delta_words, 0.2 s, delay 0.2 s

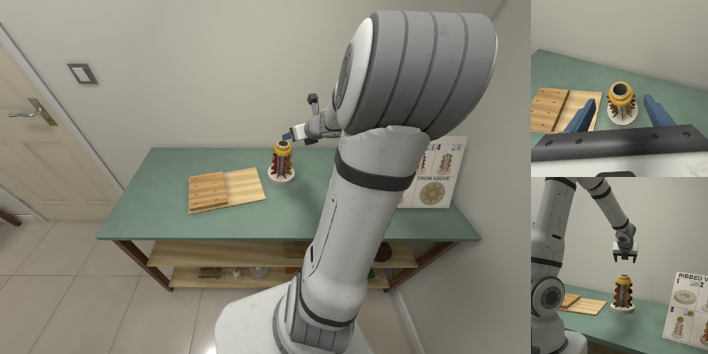R 110 433 644, -31 63 71, 91 0 41, 78. Camera 1525, 0 71 70, 100 0 0

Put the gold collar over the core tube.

R right 1 up 4 near 3 tipaway 0
